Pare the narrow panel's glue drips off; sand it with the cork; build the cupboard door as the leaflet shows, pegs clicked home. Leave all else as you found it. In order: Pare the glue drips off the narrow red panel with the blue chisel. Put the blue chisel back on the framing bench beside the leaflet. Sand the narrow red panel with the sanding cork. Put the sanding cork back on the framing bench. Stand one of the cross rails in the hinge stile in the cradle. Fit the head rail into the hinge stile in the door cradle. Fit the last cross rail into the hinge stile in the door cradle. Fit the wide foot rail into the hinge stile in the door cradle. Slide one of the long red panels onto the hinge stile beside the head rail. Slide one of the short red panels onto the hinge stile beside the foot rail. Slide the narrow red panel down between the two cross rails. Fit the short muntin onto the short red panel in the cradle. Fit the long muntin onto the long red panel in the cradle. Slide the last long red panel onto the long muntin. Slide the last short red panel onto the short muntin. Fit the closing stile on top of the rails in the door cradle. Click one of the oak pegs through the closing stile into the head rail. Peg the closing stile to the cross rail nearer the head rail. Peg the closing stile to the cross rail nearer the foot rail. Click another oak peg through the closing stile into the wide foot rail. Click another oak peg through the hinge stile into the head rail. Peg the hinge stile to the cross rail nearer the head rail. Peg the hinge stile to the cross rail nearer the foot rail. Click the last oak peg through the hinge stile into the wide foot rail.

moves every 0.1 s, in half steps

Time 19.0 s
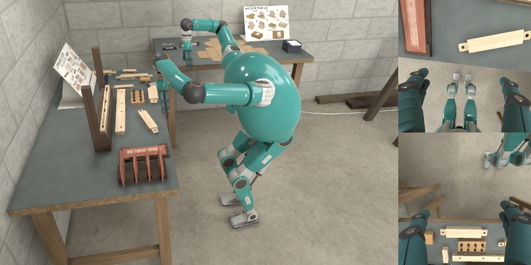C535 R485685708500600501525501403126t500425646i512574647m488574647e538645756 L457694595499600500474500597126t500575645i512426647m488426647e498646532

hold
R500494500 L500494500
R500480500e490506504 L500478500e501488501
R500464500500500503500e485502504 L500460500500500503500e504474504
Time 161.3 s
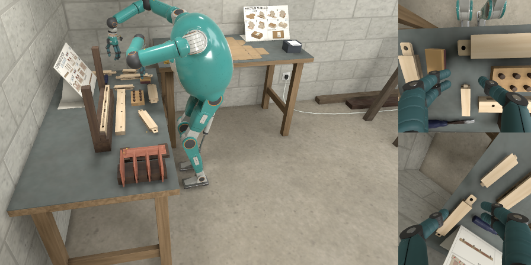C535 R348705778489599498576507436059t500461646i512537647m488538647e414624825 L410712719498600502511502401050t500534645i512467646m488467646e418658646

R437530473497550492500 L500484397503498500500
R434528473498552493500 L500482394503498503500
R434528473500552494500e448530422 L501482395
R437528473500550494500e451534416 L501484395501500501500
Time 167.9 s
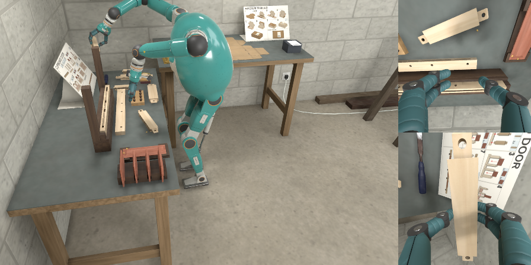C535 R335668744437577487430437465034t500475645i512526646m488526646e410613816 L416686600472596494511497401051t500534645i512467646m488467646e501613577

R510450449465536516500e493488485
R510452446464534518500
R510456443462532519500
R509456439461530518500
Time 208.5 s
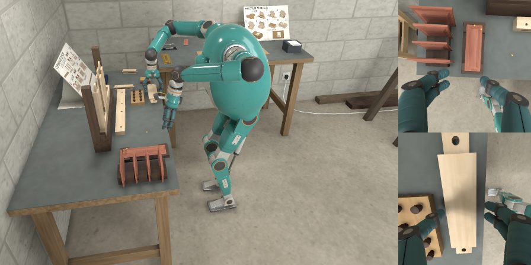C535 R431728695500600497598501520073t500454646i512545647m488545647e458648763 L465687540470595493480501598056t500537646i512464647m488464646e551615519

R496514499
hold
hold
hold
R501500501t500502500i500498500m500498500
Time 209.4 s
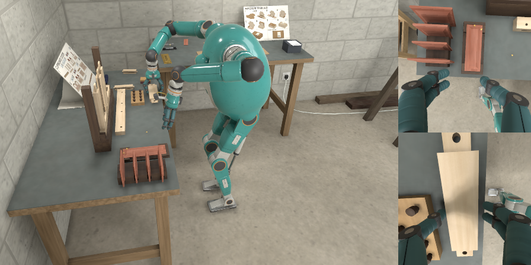C535 R432729695500600497598501519063t500460646i512539647m488539647e458648763 L465687540470595493480501598056t500537646i512464647m488464646e551615519

R506500503t500498500
hold
hold
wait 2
R496508499500498500500
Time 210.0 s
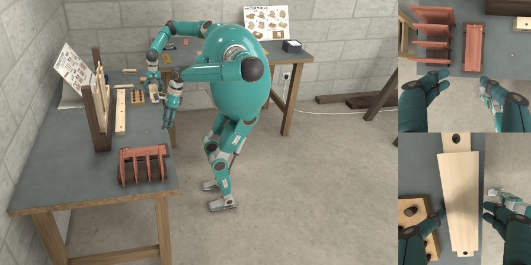C535 R433729695500600497598501519068t500457646i512542647m488542647e459648764 L465687540470595493480501598056t500537646i512464647m488464646e551615519

R493514499500496500500
R496512499
hold
hold
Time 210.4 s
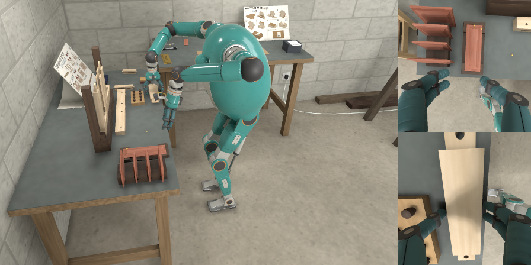C535 R432731695500600497598501521068t500457646i512542647m488542647e458650763 L465687540470595493480501598056t500537646i512464647m488464646e551615519

hold
Rt500505500i500495500m500495500
hold
Rt500505500i500495500m500495500
Rt500505500i500495500m500495500
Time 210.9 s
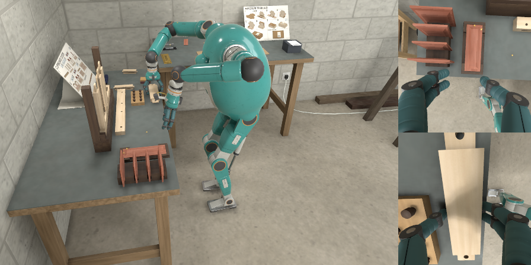C535 R432731695500600497598501521059t500461646i512538647m488538647e458650763 L465687540470595493480501598056t500537646i512464647m488464646e551615519

Rt500505500i500495500m500495500
Rt500505500i500495500m500495500
Rt500505499
Rt500516496i500488498m500488498
Rt500527492i500480495m500480495
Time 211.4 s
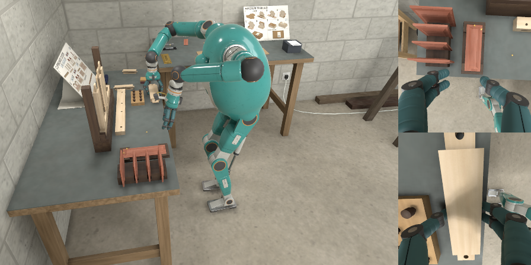C535 R432731695500600497598501521053t500465645i512535647m488535647e458650763 L465687540470595493480501598056t500537646i512464647m488464646e551615519

Rt500530490i500477494m500477494
Rt500530490i500475493m500475493
hold
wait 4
R500488500
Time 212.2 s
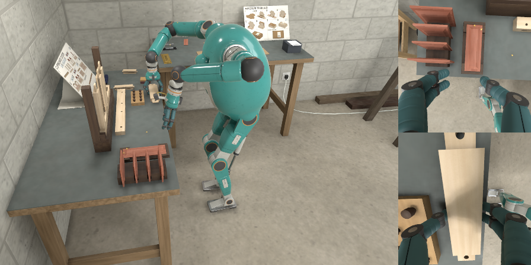C535 R432731695500600497598501521051t500466645i512534646m488534646e458650763 L465687540470595493480501598056t500537646i512464647m488464646e551615519

R500470500
R493452496503494506500
R483442489503486514500
R473444482500478523500
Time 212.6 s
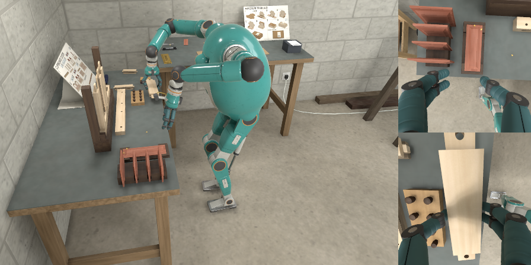C535 R429720693492600498596508528050t500466645i512534646m488534646e458645763 L465687540470595493480501598056t500537646i512464647m488464646e551615519

R466452478499470530500
R463458478501466534500
R459460477501464537500
R460460475503466537500
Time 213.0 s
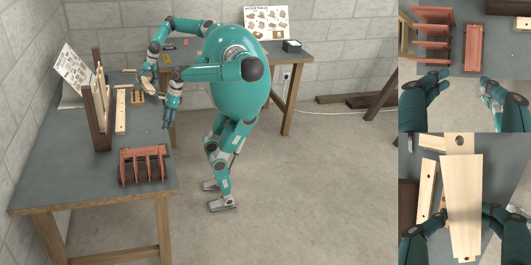C535 R420711688467594494580532551050t500466645i512534646m488534646e458641764 L465687540470595493480501598056t500537646i512464647m488464646e551615519

R460460475508466538500
R460460475509466539500
R460460475509468539500
R460460475512470539500
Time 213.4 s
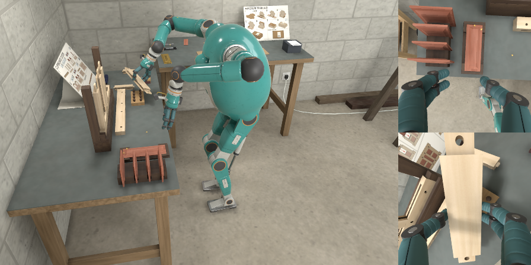C535 R410702683442581489552547571050t500466645i512534646m488534646e457640763 L465687540470595493480501598056t500537646i512464647m488464646e551615519

R459458474516472541500
R459460477518474539500
R459460477518474539500
R459460477520476542500
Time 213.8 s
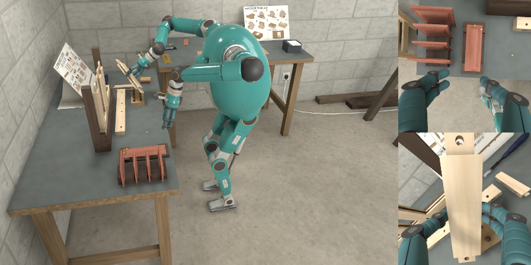C535 R400693677423561485521548585050t500466645i512534646m488534646e455640760 L465687540470595493480501598056t500537646i512464647m488464646e551615519

R459460474522480543500
R460462475523482542500
R459460477525482541500
R457460475526486542500
